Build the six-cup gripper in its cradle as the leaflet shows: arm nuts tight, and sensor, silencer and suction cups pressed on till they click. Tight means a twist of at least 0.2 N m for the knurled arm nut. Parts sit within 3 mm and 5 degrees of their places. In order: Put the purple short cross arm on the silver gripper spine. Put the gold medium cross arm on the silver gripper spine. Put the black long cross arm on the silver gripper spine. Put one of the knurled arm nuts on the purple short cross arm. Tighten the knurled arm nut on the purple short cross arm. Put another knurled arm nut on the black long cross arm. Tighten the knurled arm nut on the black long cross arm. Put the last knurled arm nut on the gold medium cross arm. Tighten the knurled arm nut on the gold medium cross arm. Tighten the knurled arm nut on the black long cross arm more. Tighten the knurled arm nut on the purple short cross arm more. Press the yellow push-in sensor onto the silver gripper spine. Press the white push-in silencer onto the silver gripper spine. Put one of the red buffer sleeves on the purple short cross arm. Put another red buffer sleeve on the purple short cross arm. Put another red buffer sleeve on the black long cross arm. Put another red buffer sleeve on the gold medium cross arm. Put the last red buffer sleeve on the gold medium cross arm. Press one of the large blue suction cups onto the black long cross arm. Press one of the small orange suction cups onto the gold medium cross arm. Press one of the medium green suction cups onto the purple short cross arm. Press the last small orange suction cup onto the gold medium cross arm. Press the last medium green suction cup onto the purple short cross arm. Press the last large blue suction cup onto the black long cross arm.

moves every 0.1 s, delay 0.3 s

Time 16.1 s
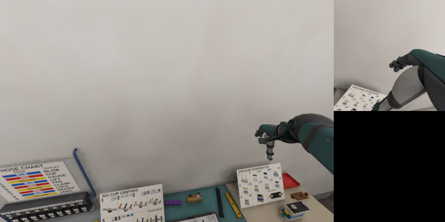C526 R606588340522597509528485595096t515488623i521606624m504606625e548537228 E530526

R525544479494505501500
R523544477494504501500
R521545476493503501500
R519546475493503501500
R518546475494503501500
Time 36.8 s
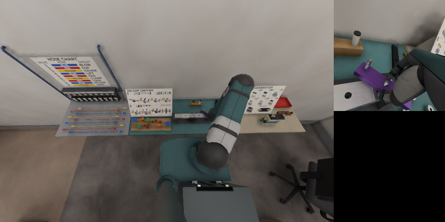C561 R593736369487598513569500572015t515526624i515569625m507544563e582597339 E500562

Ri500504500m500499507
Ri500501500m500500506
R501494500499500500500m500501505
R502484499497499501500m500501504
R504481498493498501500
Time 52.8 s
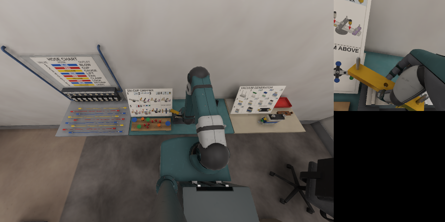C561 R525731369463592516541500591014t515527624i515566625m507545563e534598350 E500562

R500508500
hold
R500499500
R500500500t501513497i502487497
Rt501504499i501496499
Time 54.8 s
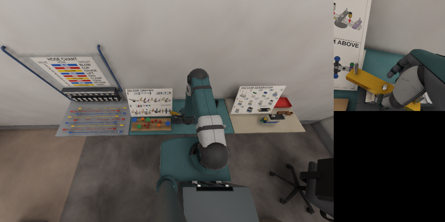C561 R526731369466593512538502592027t515517625i515576625m506544574e536594350 E500562

R515495497486490492500
R516496497486490493500
R516496498486490494500
R516497497486489494500
R516499497487489495500
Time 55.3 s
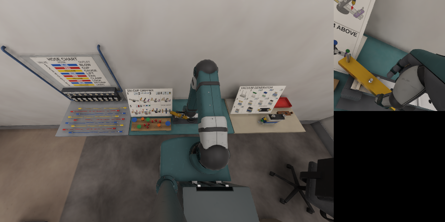C561 R534728366482597485524519595027t515518625i515576625m506544574e541583347 E500562

R515504497488489497500
R510514496491493498500
R503523493496496499500
R497518485
R493507478500498500500
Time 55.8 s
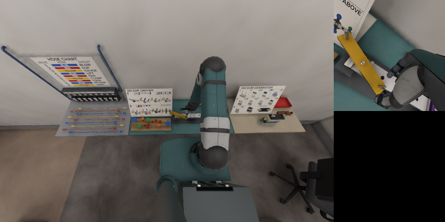C561 R543728363496592460508540591027t515518625i515576625m506544574e546582346 E500562

R489501474500497500500
R486501475500496500500
R483501479500495500500
R480501483500494500500
R482501487500494500500
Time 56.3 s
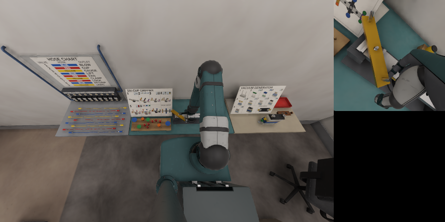C561 R539734353498591458503542591027t515518625i515577625m506544574e542586348 E500562

R486501492500495500500
R492501496
hold
R499500500
hold
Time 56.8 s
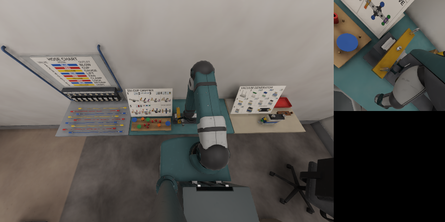C561 R532735346503591458494542591027t515518625i515577625m506544574e535587348 E500562

R501498501
R509489503502503500500
R520480505505507500500
R531480508508510500500
R539486510510513500500
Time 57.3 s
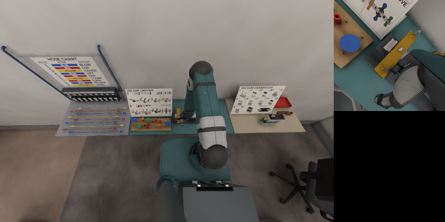C561 R532734346502591458495542591027t515518625i515577625m506544574e537585347 E500562

R544493511510514499500
R547497512511514498500
R549498512511514497500
R550499513511513497500
R551500516511512496500
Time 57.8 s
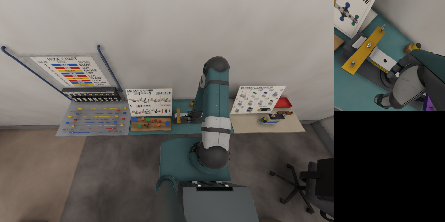C561 R550727352495596474516526595027t515518625i515577625m506544574e555581345 E500562

R551500519510512496500
R550500521510510496500
R549500522510509495500
R548501523509508495500
R547501524509507495500
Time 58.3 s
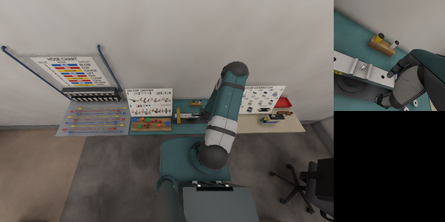C561 R576726362497600494539506592027t515518625i515577625m506544574e573584340 E500562

R546505525509506495500
R545509525509506495500
R543516523508505495500
R540522520507505495500
R532525515506504495500
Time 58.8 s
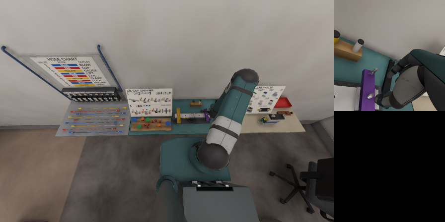C561 R601728376506599511551488585027t515518625i515577625m506544574e584593337 E500562

R523524510505502496500
R512515505503501498500
hold
hold
hold
